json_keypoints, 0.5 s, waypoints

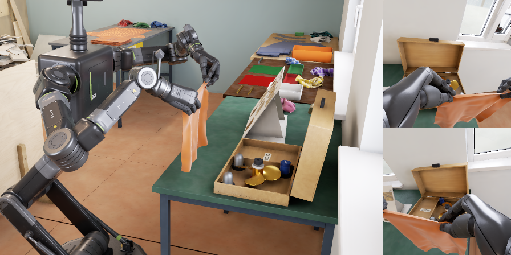R 479 -125 1111, 6 74 -67, 100 -8 -1, 0, tips 16 39 126, 25 51 126, 6 49 125, -10 41 62, -21 40 57. L 484 68 1146, 4 -70 -71, -100 -6 1, 0, tips 14 -43 126, 26 -49 125, 4 -53 126, -10 -43 56, -22 -42 51. Base. Camera 818 -1443 1556, -23 90 -36, 97 25 2
{"right": {"points": [472.3, -214.0, 1190.9, 469.3, -124.0, 1110.9, 489.3, -125.7, 1110.8], "thumb": [16.3, 38.8, 125.9], "index": [24.7, 51.2, 126.0], "middle": [5.8, 49.0, 125.2], "ring": [-9.7, 41.0, 62.5], "little": [-21.3, 39.7, 56.6]}, "left": {"points": [479.0, 152.1, 1231.3, 473.7, 67.7, 1145.6, 493.7, 68.9, 1145.5], "thumb": [13.9, -42.9, 125.5], "index": [26.1, -49.3, 125.4], "middle": [4.2, -52.7, 126.0], "ring": [-10.2, -43.0, 56.0], "little": [-21.9, -41.8, 50.8]}, "base": [0.0, 0.0, 0.000]}

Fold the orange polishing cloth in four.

{"right": {"points": [465.9, -236.9, 1195.2, 460.4, -149.9, 1112.2, 480.3, -151.0, 1112.1], "thumb": [15.0, 45.9, 123.7], "index": [23.4, 47.4, 124.8], "middle": [6.5, 47.6, 124.9], "ring": [-9.8, 41.1, 62.4], "little": [-21.0, 39.7, 56.6]}, "left": {"points": [473.0, 153.1, 1211.0, 464.3, 65.0, 1129.4, 484.3, 65.3, 1129.3], "thumb": [17.1, -68.9, 115.4], "index": [20.9, -38.4, 121.1], "middle": [5.2, -41.3, 119.8], "ring": [-10.8, -42.6, 55.6], "little": [-21.1, -41.0, 51.5]}, "base": [-0.2, -0.2, 0.000]}
